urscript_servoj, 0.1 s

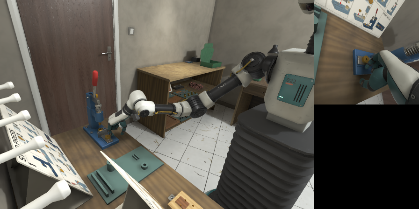R joints 32 30 72 10 -68 14, 565 -523 48, -6 -13 -99, 91 -41 0, 20, tips 14 21 124, 15 69 125, 6 43 74, -10 40 66, -21 39 60. Torso joints 292. Base. Camera 846 147 559, -56 -71 -42, -80 59 7
servoj([0.5604, 0.5227, 1.2618, 0.1686, -1.1844, 0.2471])
rq_move(203)
set_thumb([0.014, 0.021, 0.124])
set_index([0.015, 0.069, 0.125])
set_middle([0.006, 0.043, 0.074])
set_ring([-0.010, 0.040, 0.066])
set_little([-0.021, 0.039, 0.060])
set_torso([0.292])
set_base([0.000, 0.000, 0.0000])

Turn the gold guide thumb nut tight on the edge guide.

servoj([0.6046, 0.4769, 1.2208, 0.1222, -1.1852, 0.2406])
rq_move(200)
set_thumb([0.014, 0.022, 0.124])
set_index([0.015, 0.072, 0.125])
set_base([0.000, 0.000, 0.0002])
